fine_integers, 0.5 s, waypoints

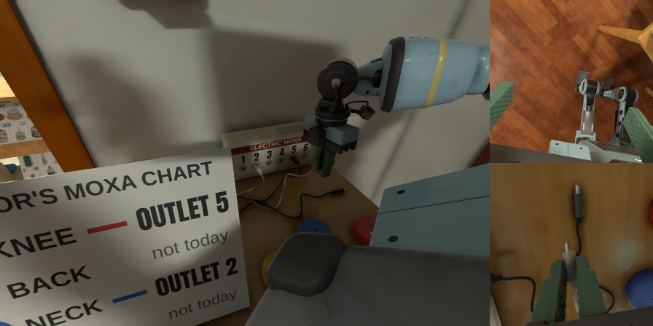R 289 -512 875, -9 4 -99, -88 47 10, 12. L 388 294 1154, 0 0 -100, 0 -100 0, 110. Base. Head -54 36. Camera 206 -71 1187, 47 -66 -58, -81 -58 0
28940,-51249,87505,15910,-26424,-1307,1154,38845,29390,115410,31409,7,-1,11000,0,0,0,-9491,6217

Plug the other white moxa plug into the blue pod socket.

25880,-48257,89070,20171,-27817,-7282,5,38850,29376,115414,31416,7,3,11000,15,-14,3,-9485,6217
